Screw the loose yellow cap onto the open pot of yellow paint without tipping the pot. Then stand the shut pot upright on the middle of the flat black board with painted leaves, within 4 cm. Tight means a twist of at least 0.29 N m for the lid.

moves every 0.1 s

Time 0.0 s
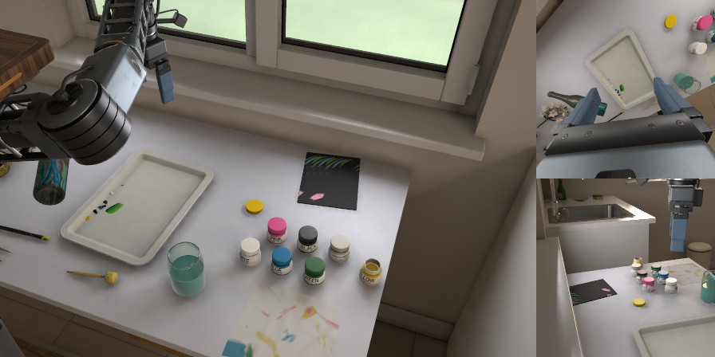C543 R435658490504600499571497429094e432611401

R499498499500500500481
R507501494500502499500
R520506485500505497500
R532511477500508495500e494507480
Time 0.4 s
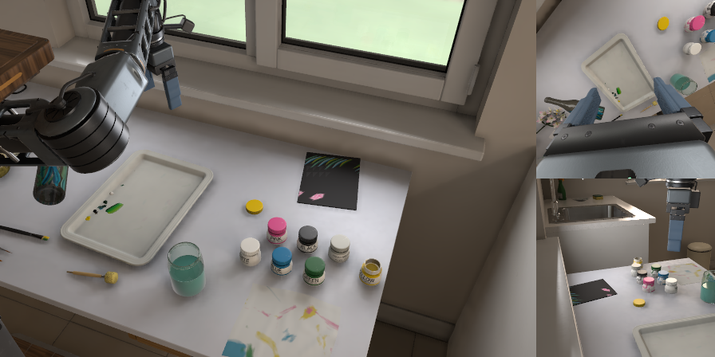C543 R439660487505600499568496427094e431613398

R541514472500510493500e491505476
R546515468500511492500e491509476
R547515467501511491500e491512476
R547516467501511491500e492512479
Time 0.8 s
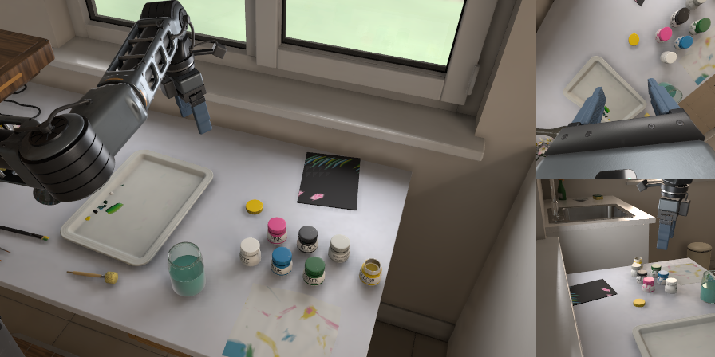C543 R461668472518598498553489416075e428617388

R547516467501511492500e493512482
R547515467502511492500e493513483
R547515467502511491500e494514485
R547515467502511491500e495515487
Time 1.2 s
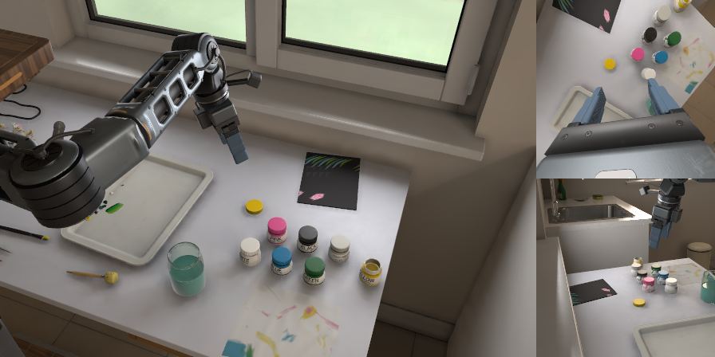C543 R483676458529596496536486408075e425623381

R548515467503511491500e496517489
R548515466503511491500e497518491
R547515467503511491500e499518494
R547515467504511491500e500518496
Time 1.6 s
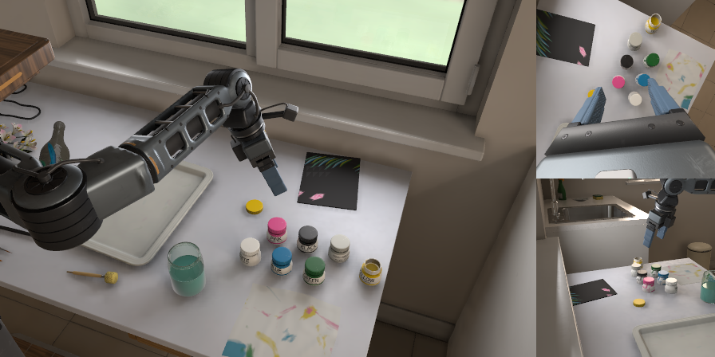C543 R504684443539592495518487403075e424630377

R548515467504511491500e501517499
R547516468504510491500e502518501
R547516469504510491500
R546520471505510491500
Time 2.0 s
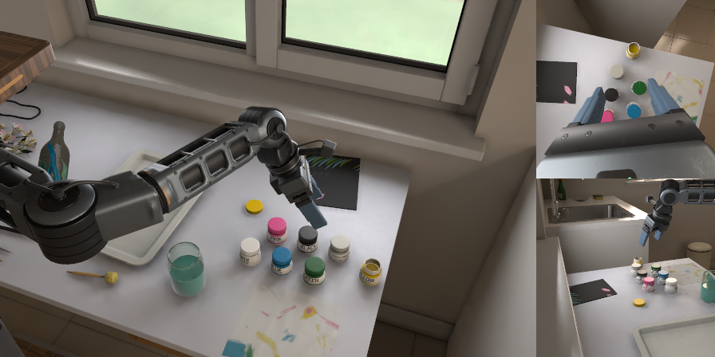C543 R526692429550587494501492400075e425639378

R543528477505510491500
R538534483505509491500
R532539490504507493500e507528516
R524536495503504495500e508522517
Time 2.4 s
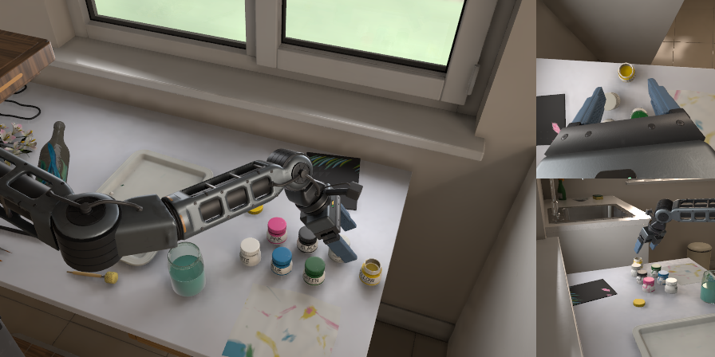C543 R542708422557582493489499401075e429651384

R518529498
R510518499
hold
hold
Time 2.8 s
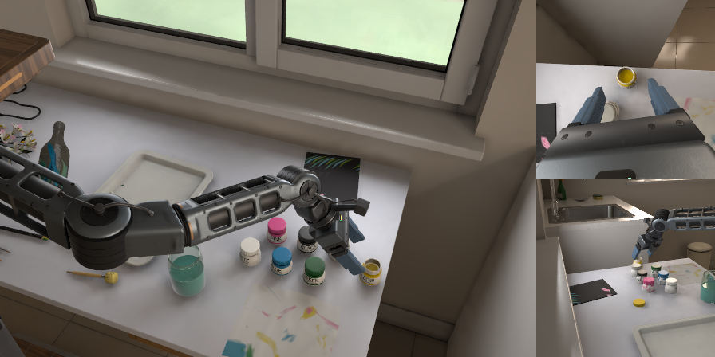C543 R546715422558581493488500401075e431657388

hold
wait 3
R498496500
R498495500
hold
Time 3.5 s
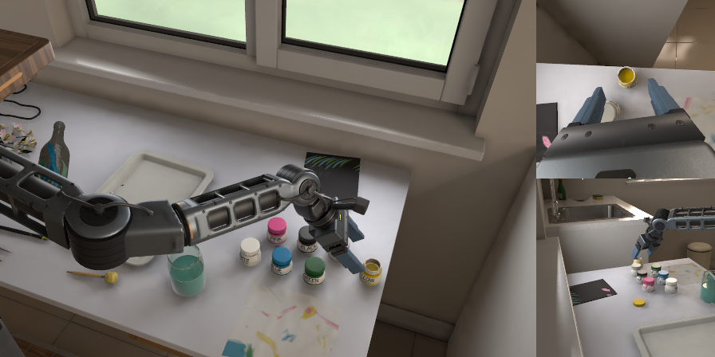C543 R546714422559581493488500401075e430656388

hold
R506507498
R513516497
R516520497
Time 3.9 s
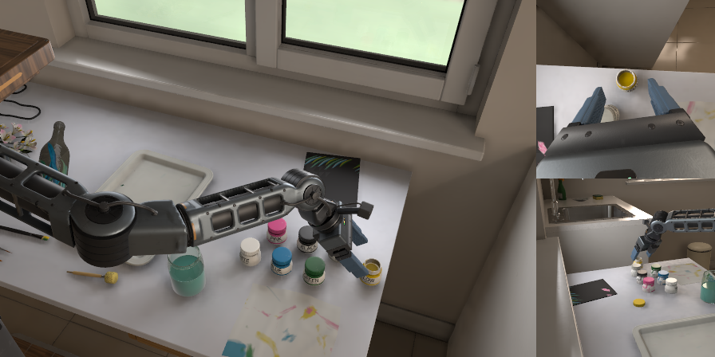C543 R549718422558581493489500401075e432659392

R515520496
R513518497
R511514498
R505507499
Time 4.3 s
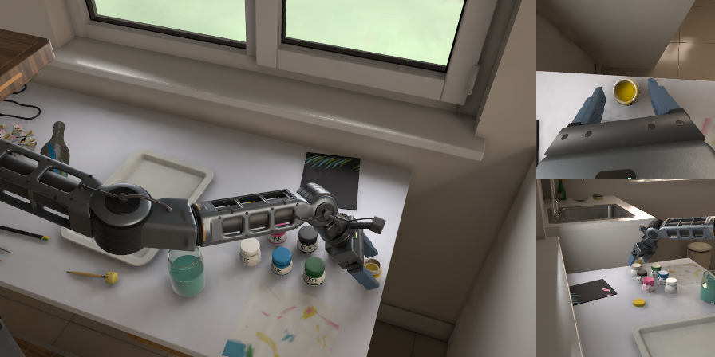C543 R555727421558581493489500401075e435663402

hold
R499498499
R500498499499500500497
hold
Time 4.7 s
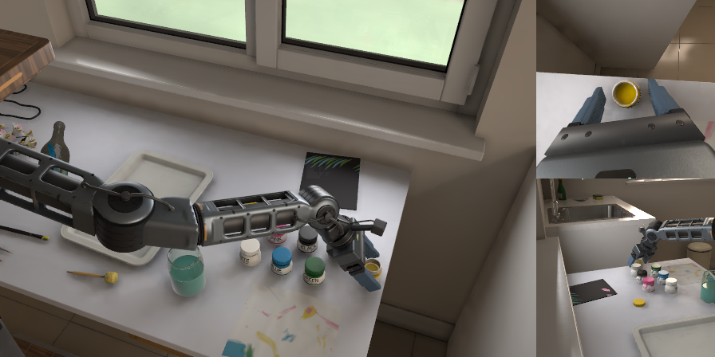C543 R556728421559581493489500401075e436664403

hold
R498497500
hold
R499498500501500500497
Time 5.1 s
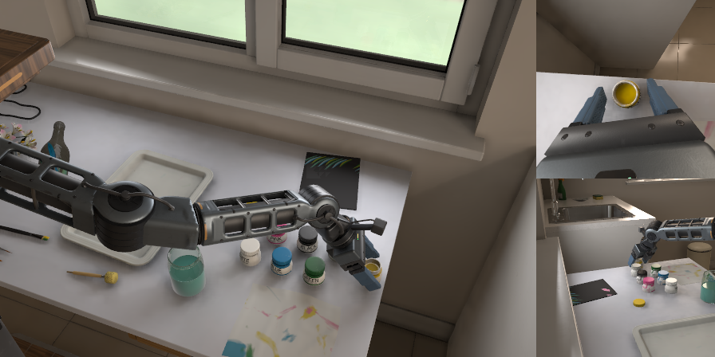C543 R556728420559581493489499401072e436664403

hold
R499498499500500500497
hold
R499497500500500500497
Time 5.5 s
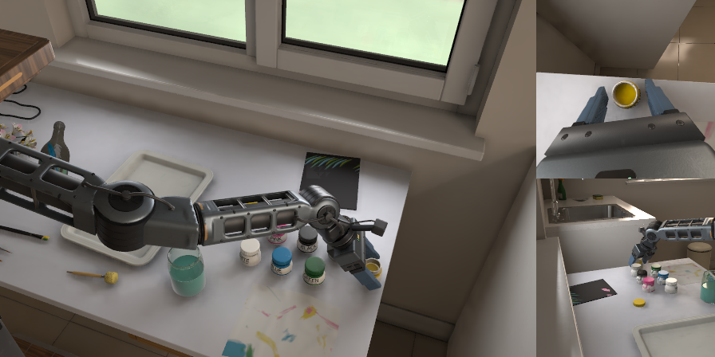C543 R556728420558581493488500401066e436664404

hold
R499497500500500499497
hold
R498498499500500500497
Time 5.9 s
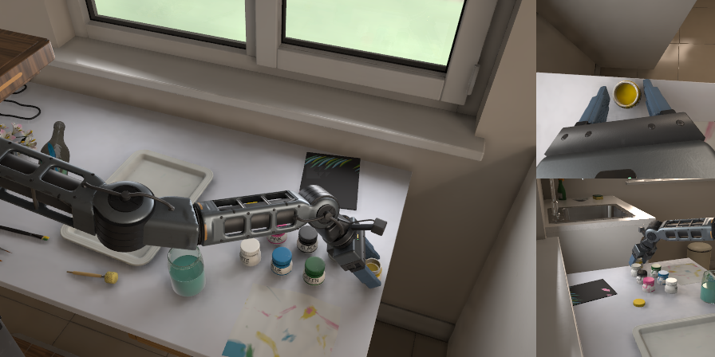C543 R556728421559581493489500401060e436664403

hold
R499498499500500500497
hold
R499497500500500500497
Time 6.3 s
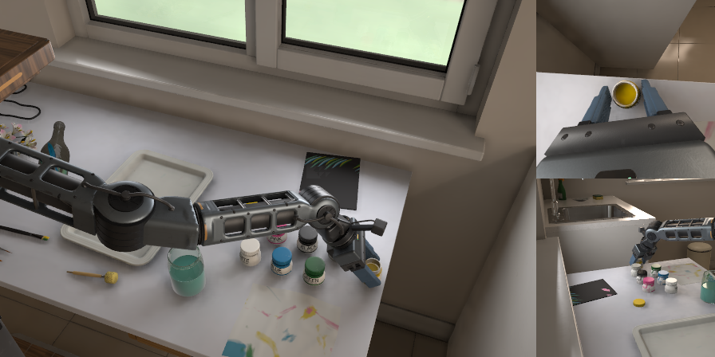C543 R556728420558581493488500401054e436664403

hold
R499497500500500500497
R499498499
R499498499500500500497
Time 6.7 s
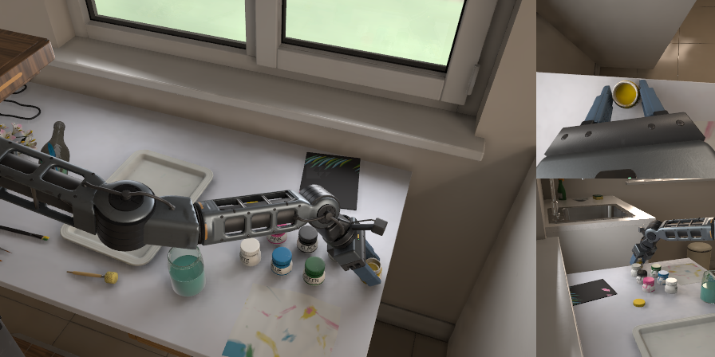C543 R556728421558581493488499401048e436664404

hold
R498498500500500499497
hold
hold
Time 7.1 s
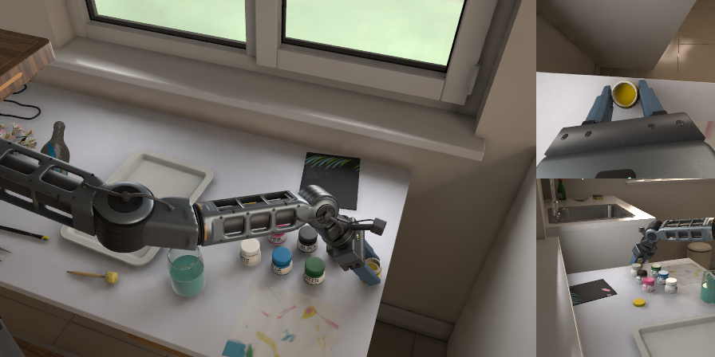C543 R556728421559580493489499401046e435664403

hold
hold
R499486499
R499474500
R496463504
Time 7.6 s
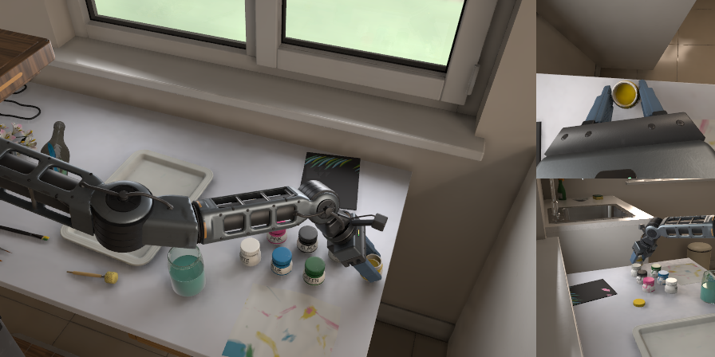C543 R556723421559580493488499401046e435661401

R491460511e499477486
R483465522501498500500
R475475532501496500500
R470486538500494500500
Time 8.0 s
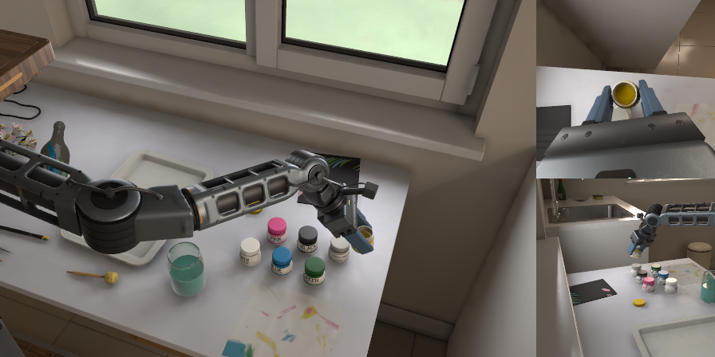C543 R549709430559581495491500400046e434654394

R469494540500492500500
R468498542500491501500e496497492
R468498542500491500500
R467498541500492500500
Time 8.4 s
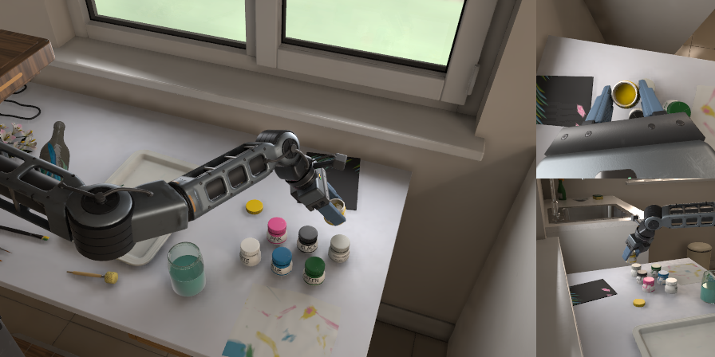C543 R535708448559580502504499400046e432652389

R467498541500492500500
R468498542500491500500
R468498542501491501500
R467498542501491501500
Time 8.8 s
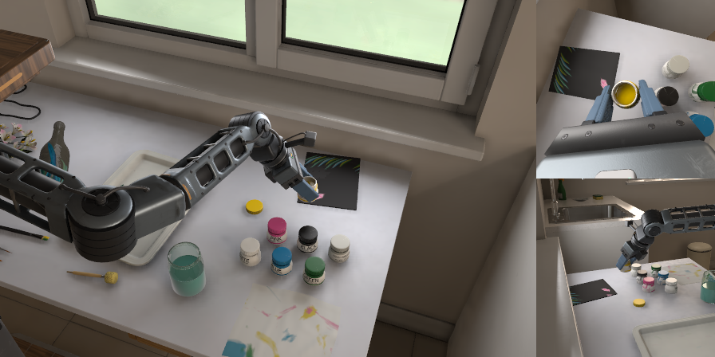C543 R521708467558581510517500401046e432653390

R467498541500492500500e504498508
R468500541500492500500e506498512
R469505540500492500500
R473518533500493500500
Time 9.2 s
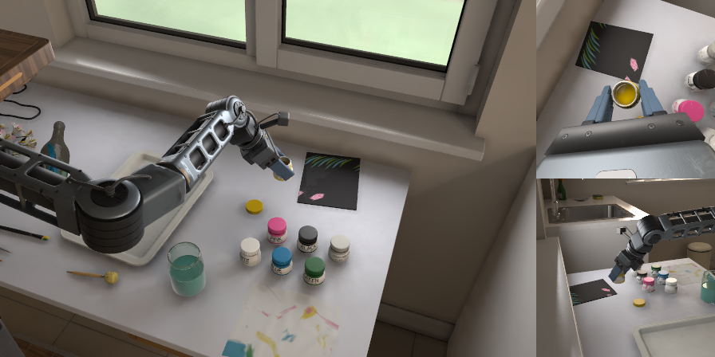C543 R507710485556581517529500404046e434654395

R479528526500495500500
R487533515500497500500
R495531506
R498524501
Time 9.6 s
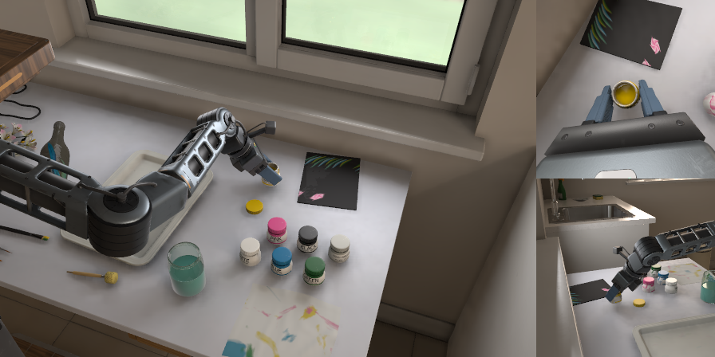C543 R501724493555581519534499406046e434663399

R499515500
R499507499
hold
hold
R499499499500500500516
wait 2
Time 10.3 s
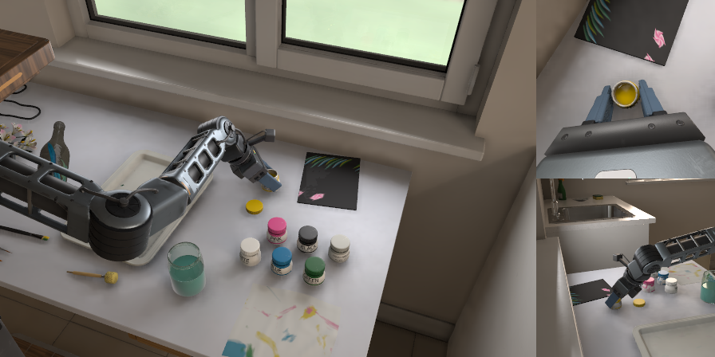C543 R501728493556581520534499406046e434666400

hold
hold
hold
R499498499
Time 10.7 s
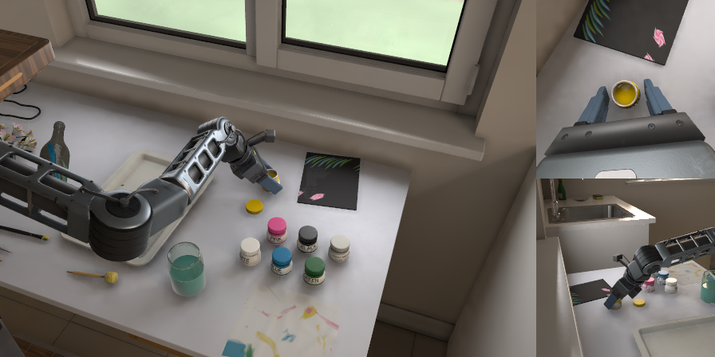C543 R501728493556581520534499406062e434666400

hold
R494490498
R486476495
R481464493
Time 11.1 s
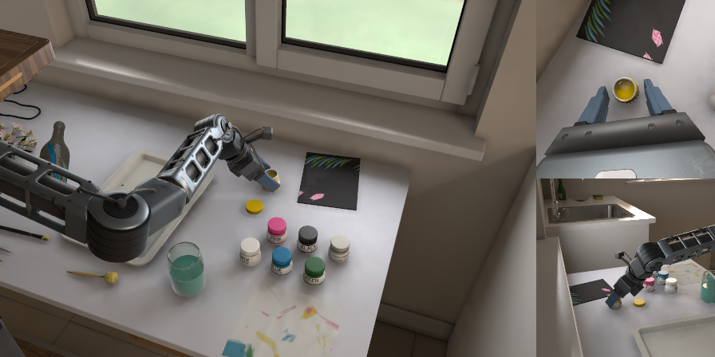C543 R498724492556581520534499406062e433664397

R481458493
R486466491499499503500
R491483486495497509500
R494495480492495515500
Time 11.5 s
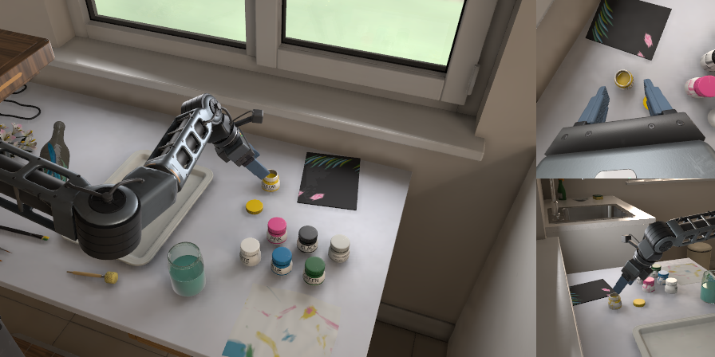C543 R492711487550585518536498407062e433654392

R494498476490494520500
R493499475489493523500
R492499477489492523500
R492501481491492521500
